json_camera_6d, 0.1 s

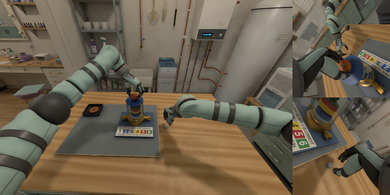R 118 126 592, 0 81 58, -32 -55 77, 29, tips 13 18 104, 18 60 105, 3 61 105. L -58 -11 544, -1 81 58, -98 -12 16, 33, tips 12 -16 105, 18 -63 105, 3 -62 105. Base. Head 1 28. Camera 500, 0 -81 -58
{"right": {"position": [0.118, 0.126, 0.592], "rotation": [-0.947, 0.188, -0.260, -0.321, -0.549, 0.771], "gripper": 0.029, "thumb": [0.013, 0.018, 0.104], "index": [0.018, 0.060, 0.105], "middle": [0.003, 0.061, 0.105]}, "left": {"position": [-0.058, -0.011, 0.544], "rotation": [-0.200, 0.572, -0.796, -0.980, -0.122, 0.159], "gripper": 0.033, "thumb": [0.012, -0.016, 0.105], "index": [0.018, -0.063, 0.105], "middle": [0.003, -0.062, 0.105]}, "base": [0.000, 0.000, 0.000], "head": [0.024, 0.495]}

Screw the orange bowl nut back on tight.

{"right": {"position": [0.117, 0.127, 0.591], "rotation": [-0.947, 0.189, -0.260, -0.321, -0.550, 0.771], "gripper": 0.030, "thumb": [0.013, 0.018, 0.104], "index": [0.018, 0.060, 0.105], "middle": [0.003, 0.060, 0.105]}, "left": {"position": [-0.059, -0.010, 0.542], "rotation": [0.215, 0.568, -0.794, -0.977, 0.126, -0.174], "gripper": 0.042, "thumb": [0.013, -0.011, 0.105], "index": [0.018, -0.069, 0.105], "middle": [0.003, -0.068, 0.105]}, "base": [0.000, 0.000, 0.000], "head": [0.025, 0.495]}
